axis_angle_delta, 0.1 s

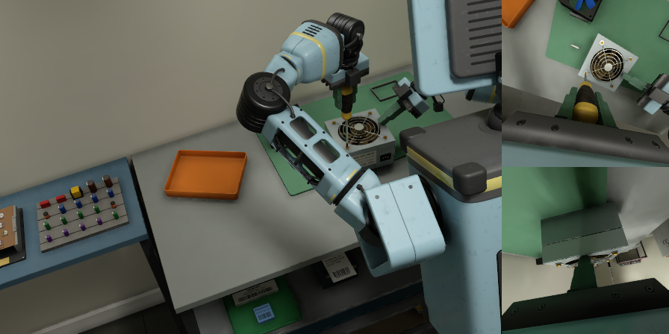R 553 21 113, 3 80 -60, -100 3 0, 0. L 503 154 268, 0 0 -100, 21 -98 0, 31. Base. Camera -572 575 1235, 69 -10 -71, -26 -96 -13

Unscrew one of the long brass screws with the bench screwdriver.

right position: 0.0 0.0 -0.8; rotation: -0.93 0.38 0.04 1.0; gripper: 0.0
left position: 0.2 -0.2 0.0; rotation: -0.01 0.00 -1.00 29.5; gripper: 0.0
base: 0.0 0.0 0.0
